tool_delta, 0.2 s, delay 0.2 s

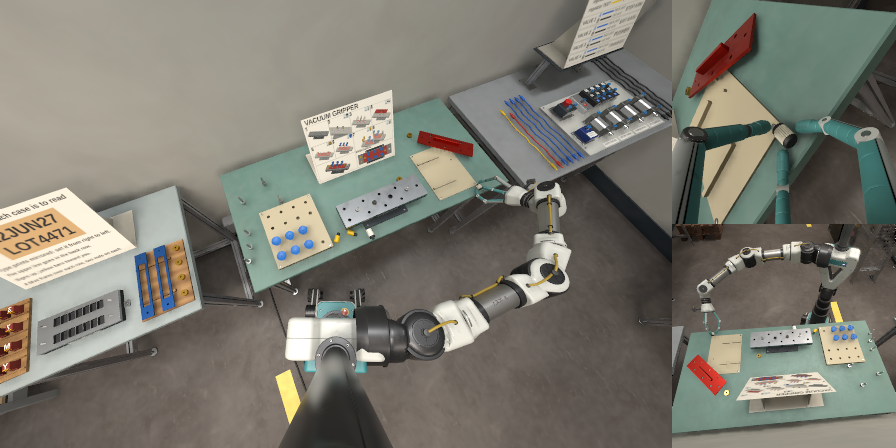R 686 939 550, -31 68 67, 28 73 -62, 34, tips 0 -25 200, 20 10 199, -21 11 199. Base. Camera 957, -1 93 36, 100 1 0

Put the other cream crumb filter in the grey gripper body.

R500501502500500500483t500509498i491497499m509497498 B500500500
